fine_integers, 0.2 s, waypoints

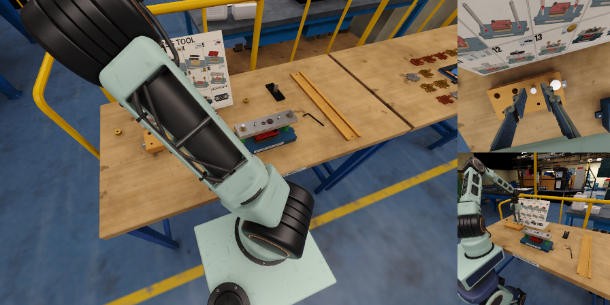R 535 146 77, 0 0 -100, 0 -100 0, 38. Base. Camera -15 111 626, 50 -18 -85, -34 -94 0
53535,14603,7695,31398,-2,-32,3772,0,0,0

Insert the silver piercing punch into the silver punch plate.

53545,14602,7688,31441,-154,-42,773,-6,61,0
